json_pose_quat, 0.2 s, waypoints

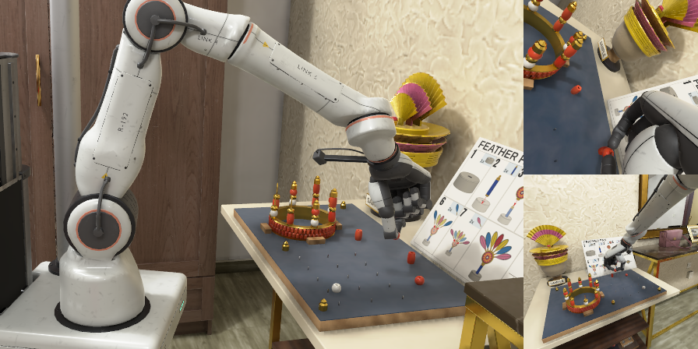R 619 201 87, 26 -11 -96, 39 92 0, 2, tips 24 48 155, 26 81 156, 9 62 91, -14 59 82, -31 59 74. Camera 378 -963 527, -4 96 -27, 100 6 6
{"arm": {"position": [0.619, 0.201, 0.087], "rotation": [0.140, 0.197, 0.970, -0.030], "gripper": 0.002, "thumb": [0.024, 0.048, 0.155], "index": [0.026, 0.081, 0.156], "middle": [0.009, 0.062, 0.091], "ring": [-0.014, 0.059, 0.082], "little": [-0.031, 0.059, 0.074]}}

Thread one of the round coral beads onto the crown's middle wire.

{"arm": {"position": [0.539, 0.248, 0.111], "rotation": [0.137, 0.078, 0.987, -0.015], "gripper": 0.000, "thumb": [0.025, 0.051, 0.153], "index": [0.027, 0.078, 0.155], "ring": [-0.015, 0.060, 0.082], "little": [-0.030, 0.058, 0.075]}}
